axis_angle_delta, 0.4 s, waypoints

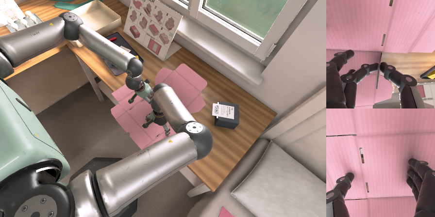R 503 -83 799, -1 1 -100, 1 100 1, 111, tips 0 -65 145, 23 63 147, 0 63 146, -23 63 146. L 576 96 842, 37 14 -92, -5 99 13, 0, tips 0 6 145, 23 -61 147, 0 -9 143, -23 -61 147. Base. Camera 227 -364 1696, 36 33 -87, 72 -69 3

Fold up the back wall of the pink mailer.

right position: -0.1 -0.1 -1.5; rotation: -0.20 0.78 -0.60 0.6; gripper: 9.6; thumb: 0.0 1.2 0.3; index: 0.0 -0.1 0.1; middle: 0.0 -0.2 0.1; ring: 0.0 -0.7 0.2
left position: -2.9 -0.1 -1.8; rotation: -0.43 0.54 0.72 7.6; thumb: 0.0 -1.6 -0.8; index: 0.0 0.0 -0.1; middle: 0.0 2.0 -1.1; ring: 0.0 0.0 -0.1
base: 0.0 0.0 0.0
